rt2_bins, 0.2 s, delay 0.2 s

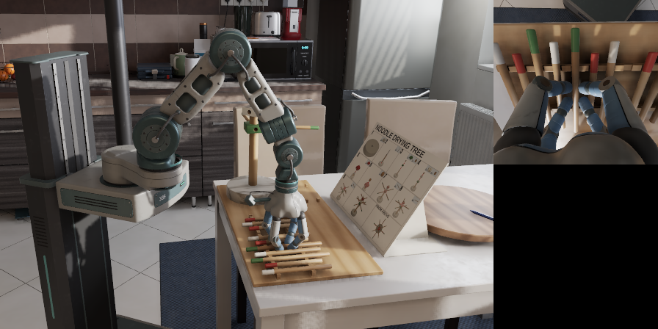R 489 60 787, 0 1 -100, 22 97 1, 23, tips 0 -22 157, 20 0 156, 0 21 156, -21 0 157. Base. Camera 816 -1087 1439, -34 88 -34, 93 36 1

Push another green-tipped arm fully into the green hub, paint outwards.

0 128 128 128 128 128 128 247 128 130 126 124 128 125 128 124 126 131 128 125 128 128 128
